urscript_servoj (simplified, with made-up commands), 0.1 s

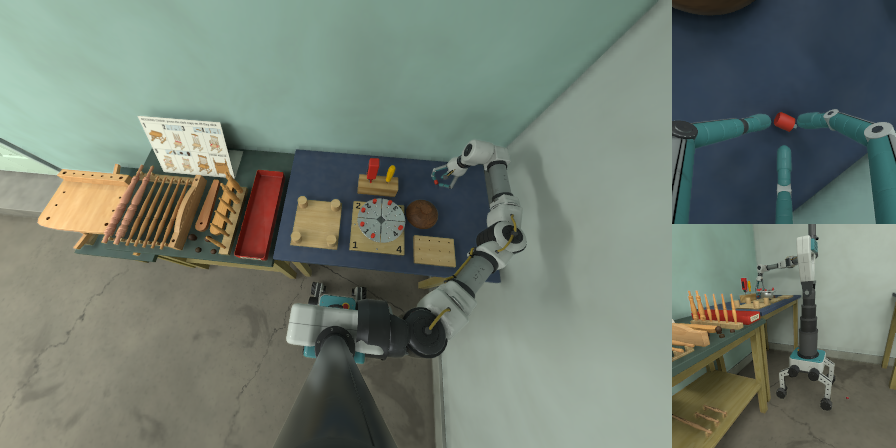R joints 84 48 -86 44 -89 73 158, 725 -448 883, 20 5 -98, 94 29 20, 32, tips 0 -22 199, 20 11 200, -19 11 199. Torso joints 353. Base. Camera 65 -4 1852, 36 4 -93, 11 -99 -1
servoj([1.4637, 0.8409, -1.4992, 0.7707, -1.5460, 1.2802, 2.7612])
rq_move(209)
set_thumb([0.000, -0.022, 0.199])
set_index([0.020, 0.011, 0.200])
set_middle([-0.019, 0.011, 0.199])
set_torso([0.353])
set_base([0.000, 0.000, 0.0000])

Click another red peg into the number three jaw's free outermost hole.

servoj([1.4366, 0.8354, -1.4981, 0.7608, -1.5430, 1.2541, 2.7544])
set_middle([-0.018, 0.011, 0.199])
set_base([0.000, 0.000, -0.0002])
